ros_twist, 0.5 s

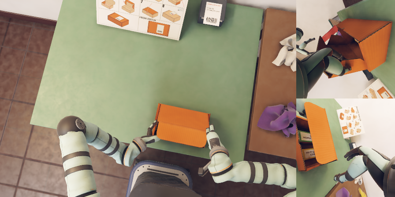R 380 -126 1016, 16 -26 -95, 90 43 3, 60, tips 12 3 104, 18 76 105, 3 75 105. L 413 99 910, 95 -2 -31, 1 100 -1, 0, tips 13 -35 103, 17 -44 103, 3 -45 104. Base. Camera 282 111 2160, 18 4 -98, 19 -98 0

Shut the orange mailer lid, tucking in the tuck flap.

right_twist: {linear: {x: 0.009, y: 0.159, z: -0.020}, angular: {x: 0.33, y: 0.18, z: -0.55}}
right_gripper: {position: 0.060}
right_thumb: {thumb_x: 0.000, thumb_y: 0.000, thumb_z: 0.000}
right_index: {index_x: 0.000, index_y: 0.000, index_z: 0.000}
right_middle: {middle_x: 0.000, middle_y: 0.000, middle_z: 0.000}
left_twist: {linear: {x: 0.000, y: 0.001, z: 0.000}, angular: {x: 0.00, y: 0.00, z: 0.00}}
left_gripper: {position: 0.000}
left_thumb: {thumb_x: 0.000, thumb_y: 0.000, thumb_z: 0.000}
left_index: {index_x: 0.000, index_y: 0.000, index_z: 0.000}
left_middle: {middle_x: 0.000, middle_y: 0.000, middle_z: 0.000}
cmd_vel: {linear: {x: 0.000, y: 0.000}, angular: {z: 0.000}}
